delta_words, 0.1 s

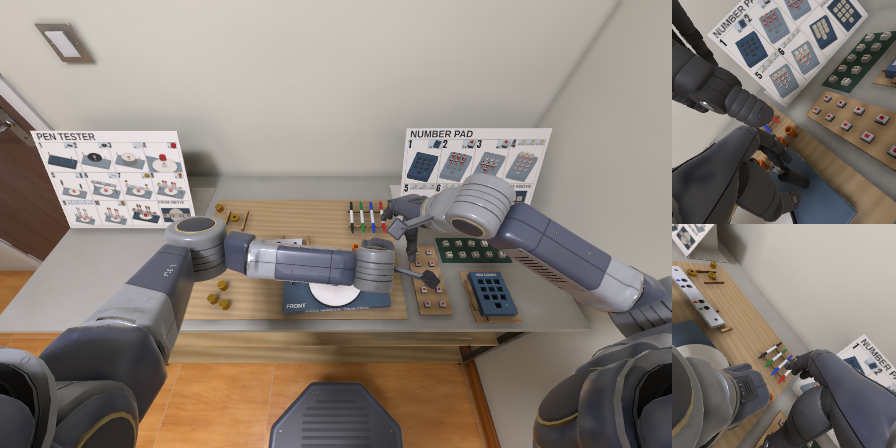R 138 462 330, 0 100 0, -34 0 94, 96, tips 15 -12 123, 21 106 124, 4 106 125, -13 107 122, -28 104 102. L 112 587 312, 1 100 1, -28 2 -96, 34, tips 15 -22 124, 24 -71 126, 6 -71 126, -10 -41 64, -21 -39 60. Base. Head 0 52. Camera 673, 0 79 62, 100 0 0

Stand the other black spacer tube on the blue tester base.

R right 0t500500500i500500500 L left 1 up 13t500500500i500500500m500500500r500500501l500500500 B500500500
